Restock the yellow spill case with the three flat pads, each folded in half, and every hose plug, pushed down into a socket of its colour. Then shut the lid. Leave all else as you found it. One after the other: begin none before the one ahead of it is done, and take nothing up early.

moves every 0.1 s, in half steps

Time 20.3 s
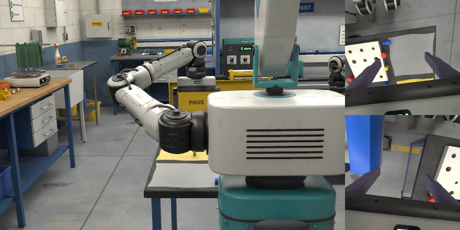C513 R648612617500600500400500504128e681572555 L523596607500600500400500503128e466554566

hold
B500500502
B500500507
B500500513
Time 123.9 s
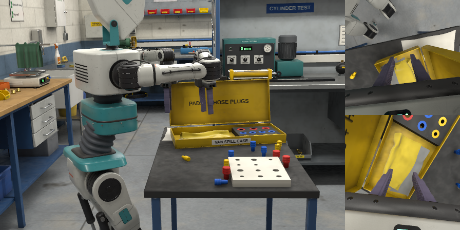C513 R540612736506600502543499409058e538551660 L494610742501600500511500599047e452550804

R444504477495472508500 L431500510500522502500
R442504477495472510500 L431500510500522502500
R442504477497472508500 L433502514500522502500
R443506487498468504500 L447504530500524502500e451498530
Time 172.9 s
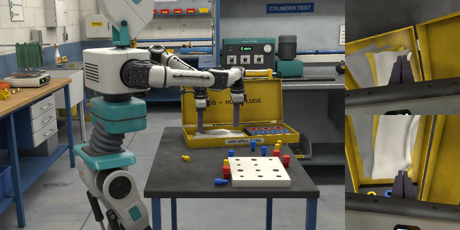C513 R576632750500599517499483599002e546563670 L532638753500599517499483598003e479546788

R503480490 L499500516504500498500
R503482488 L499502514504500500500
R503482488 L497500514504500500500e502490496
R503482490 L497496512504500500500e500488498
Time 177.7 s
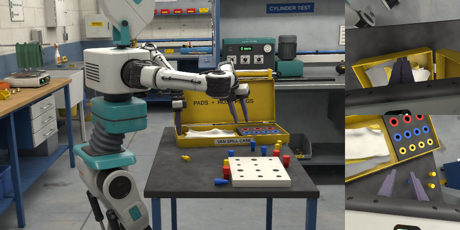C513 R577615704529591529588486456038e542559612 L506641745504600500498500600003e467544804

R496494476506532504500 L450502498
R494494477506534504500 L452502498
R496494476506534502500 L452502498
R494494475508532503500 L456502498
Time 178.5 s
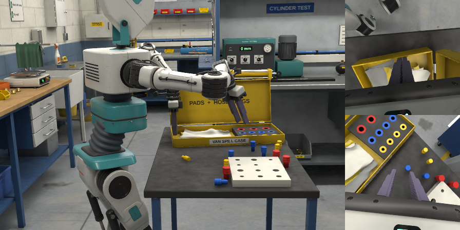C513 R576613694537590521555497417038e538559606 L501641746502600500498500600002e465543806

R496496478506530504500 L493502493
R497498486504520502500
R498500496
hold
hold
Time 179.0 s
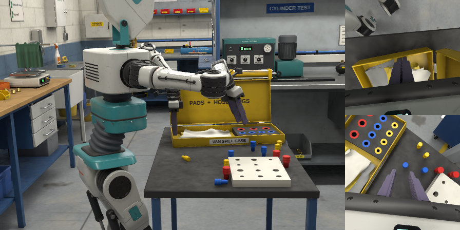C513 R576613691538591519545500411038e538558605 L501641746501600500498500600002e466544805

R512516501502492496500 L498500496
R524534504505486492500 L502500496
R528542504507484491500 L508500497
R528542506507484491500 L510496499
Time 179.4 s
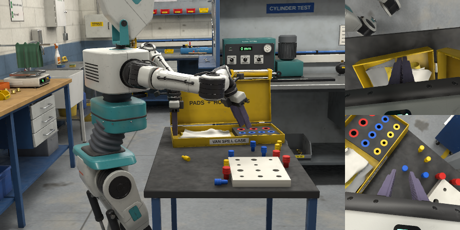C513 R580619692540588525552500415038e536560602 L501641745500600500499500600003e466544805

R528540506507484491500 L506482501
R528540504507484491500 L502468502
R528540504507484491500 L500462502
R526538506507486491500 L500462500e494472499
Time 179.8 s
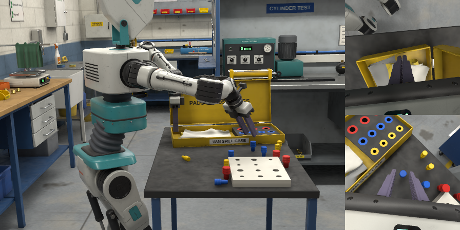C513 R586628693543584534562500422038e534563600 L502635745500600500499500600003e465541805

R518534506504492494500 L492468495
R508532503 L485472493
R504530504 L479470492
R506528504 L475466492
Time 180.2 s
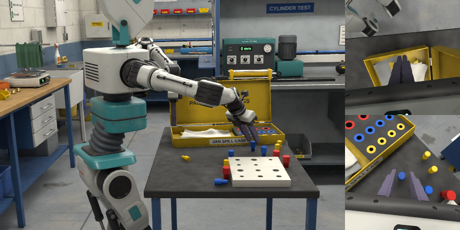C513 R589636694543582537565500424038e534565600 L499628744500600500499500600003e464536806

R504520504 L473464490
R500512500 L475464490
R498510500 L477470492
R500508500 L483476493
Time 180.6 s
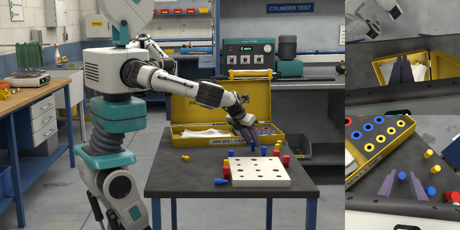C513 R589639695543582537565500424038e534566601 L494620742501600500499500600003e461532806

L490486497
R500502500
L500500500
hold
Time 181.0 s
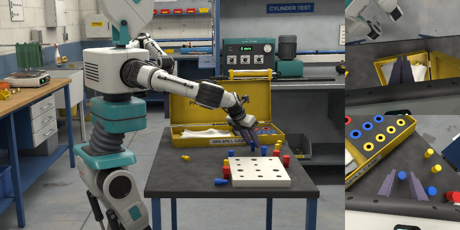C513 R589640694543582537565500424038e534566601 L492619741500600500499500600003e461531807

R500498500500500500462
hold
hold
R500500500
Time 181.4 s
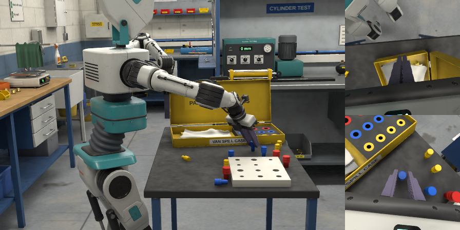C513 R589640695543582537565500424023e534566601 L492619741500600500499500600003e461531807

hold
hold
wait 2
R500488500
R502472502
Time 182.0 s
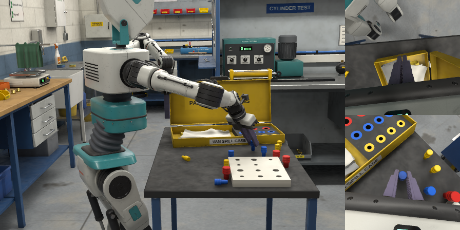C513 R589638695543582537565500424022e534566601 L492619741500600500499500600003e461531806

R505456508
R509446515
R517442532
R530446551
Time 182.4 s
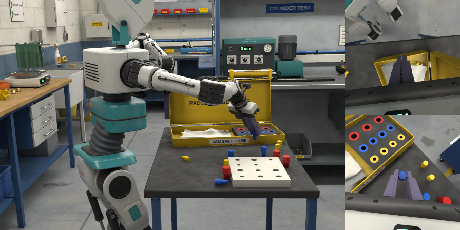C513 R592626700543582537565500424022e536564603 L492619741500600500499500600003e461531806

R539464563e537494559
R542480572
R544492576500500498500
R544498576
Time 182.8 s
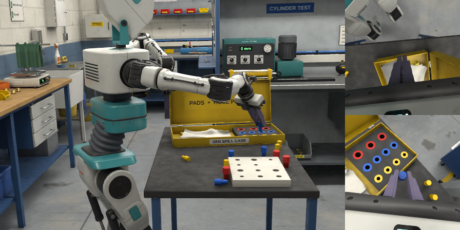C513 R602622716543583537565500424022e545564619 L492619741500600500499500600003e461531806

R546498576
R546498576
R544498576
R544500576
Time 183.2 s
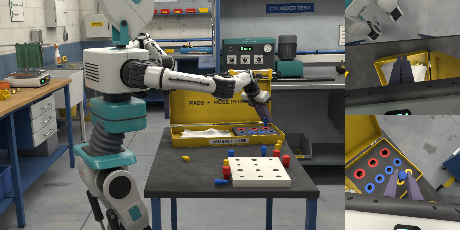C513 R612622733543583537565500424022e549565638 L492619741500600500499500600003e461531806

R542508570
R537518561
R528528547
R519532532
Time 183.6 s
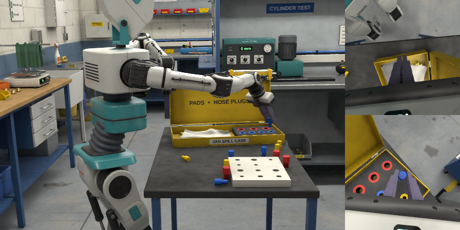C513 R619627745543582537565500424022e549567656 L492619741500600500499500600003e461531806

R513530515
R506524504
R502514500
hold
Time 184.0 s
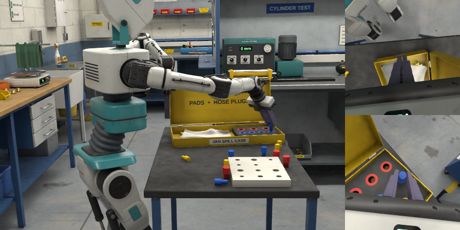C513 R620631747544582537565500424022e548569660 L492619741500600500499500600003e461531806

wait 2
R500504500
R500506500
R500508500
R500506500
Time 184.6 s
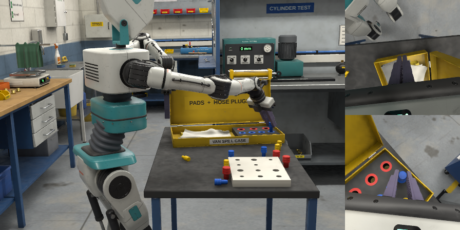C513 R620632747544582537565500424022e547570660 L492619741500600500499500600003e461531807

R500506500
R500506500
R500508500
R500508500
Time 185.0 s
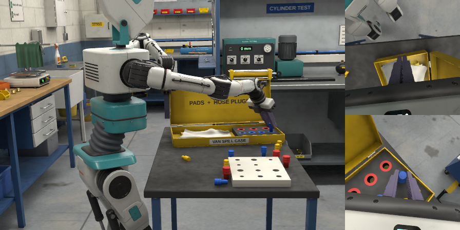C513 R620633747544582537565500424022e547570661 L492619741500600500499500600003e461531807

hold
hold
hold
R500504500
R500508500
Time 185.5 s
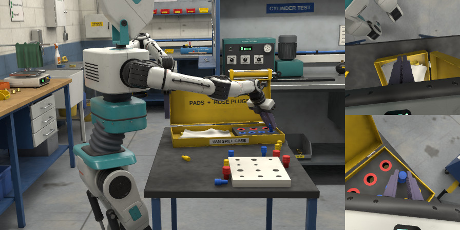C513 R620634747544582537565500424022e547571661 L492619741500600500499500600003e461531807

R500510500
R500510500
R500510500
R500510500
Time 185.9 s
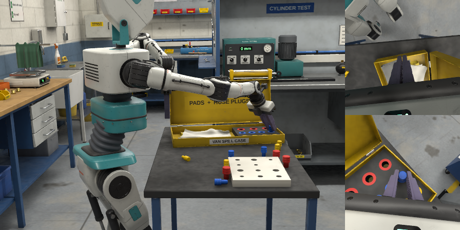C513 R620636747544582537565500424022e547572661 L492619741500600500499500600003e461531807

R500508500
R500504500
R500504500
R500506500
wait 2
R500504500
R500500500
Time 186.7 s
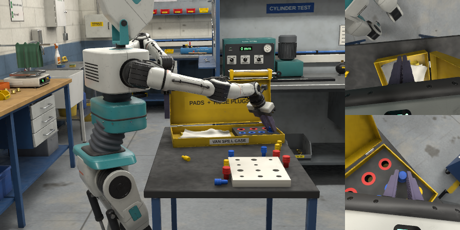C513 R620638747544582537565500424022e547572661 L492619741500600500499500600003e461531806

R500496500
R500494500
hold
hold
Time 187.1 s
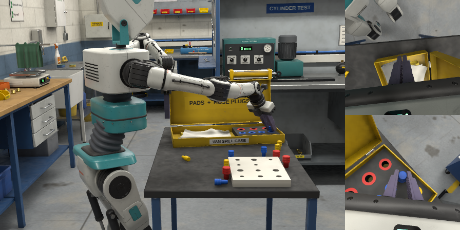C513 R620637747544582537565500424022e547572661 L492619741500600500499500600003e461531807

hold
R500502500
R500504500
R500506500
R500506500
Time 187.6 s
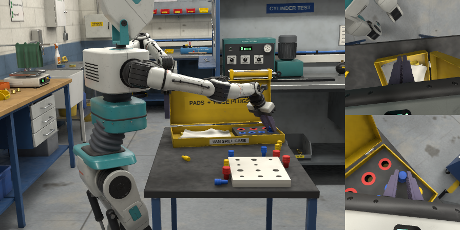C513 R620638747544582537565500424022e547572662 L492619741500600500499500600003e461531807

R500508500
R500510500
R502512500
R502516502
